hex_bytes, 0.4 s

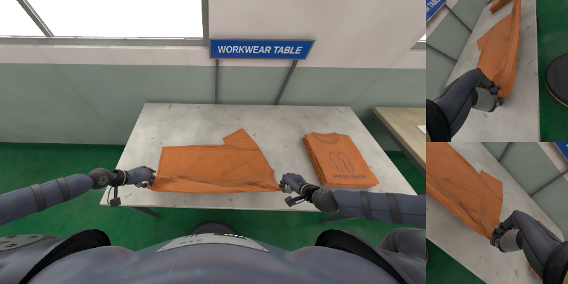R 330 676 208, 0 100 0, -15 0 99, 0, tips 15 36 125, 20 51 126, 3 51 126, -13 47 122, -28 49 109. L -303 676 225, 0 100 0, -83 0 -55, 0, tips 15 -35 125, 20 -49 125, 4 -48 126, -13 -47 122, -28 -90 109. Base. Head 0 55. Camera 792, 0 82 57, 100 0 0

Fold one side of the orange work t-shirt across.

807776933800800800FFF80080080080080080080080080080080080080080080087B84B93F800800800FFF800800800800800800800800800800800800800800800800800800800800
